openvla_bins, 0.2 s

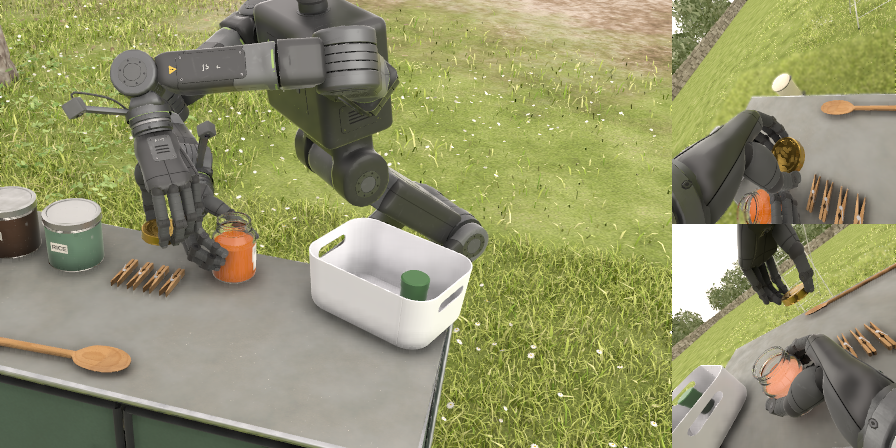R -165 32 1305, 78 58 -25, -53 38 -76, 65, tips 15 6 125, 21 86 125, 4 87 126, -12 87 122, -27 83 109. L -259 6 1175, -6 87 49, -51 -45 74, 54, tips 15 -11 124, 21 -79 125, 4 -80 125, -12 -74 121, -28 -90 109. Camera 732, 6 -87 -49

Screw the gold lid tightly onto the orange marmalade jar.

128 128 128 128 128 128 133 128 128 128 128 128 128 128 128 128 128 128 128 128 128 128 153 115 150 128 105 117 105 128 128 128 128 128 128 128 128 128 128 128 128 128 128 128
